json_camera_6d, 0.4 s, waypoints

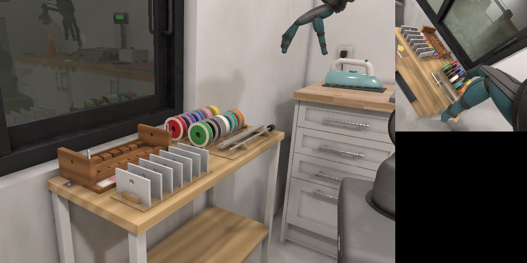R 275 -210 832, -2 95 30, -92 -14 36, 81, tips 13 -10 103, 18 89 104, 3 90 105. Base. Camera 322, 2 -95 -30
{"arm": {"position": [0.275, -0.210, 0.832], "rotation": [-0.383, 0.271, -0.883, -0.924, -0.137, 0.358], "gripper": 0.081, "thumb": [0.013, -0.010, 0.103], "index": [0.018, 0.089, 0.104], "middle": [0.003, 0.090, 0.105]}, "base": [0.000, 0.000, 0.000]}

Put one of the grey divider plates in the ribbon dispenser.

{"arm": {"position": [0.270, -0.209, 0.833], "rotation": [-0.382, 0.270, -0.884, -0.924, -0.133, 0.359], "gripper": 0.081, "thumb": [0.013, -0.010, 0.103], "index": [0.018, 0.089, 0.104], "middle": [0.003, 0.090, 0.105]}, "base": [0.084, -0.007, -0.130]}
